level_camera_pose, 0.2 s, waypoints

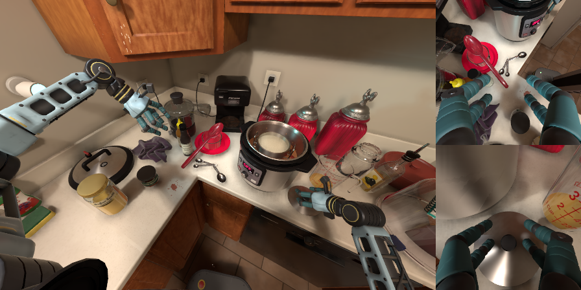R 374 584 287, -9 76 64, 99 0 13, 49, tips 19 -33 131, 19 33 131, -19 33 131, -19 -32 131. L -208 331 443, 57 82 6, 11 0 -99, 57, tips 18 36 131, 19 -36 131, -19 -36 131, -19 36 131. Base. Head 10 45. Camera 623, 0 71 71, 100 0 0
R593646322491576564599500513049t500500500i500500500m500500500r500500500 L448583361557582506511500401057t500500500i500500500m500500500r500500500 B500500500 E500500

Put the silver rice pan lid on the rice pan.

R593646322491576564599500513037t500512500i500488500m500488500r500512500 Lm500500501 E499500
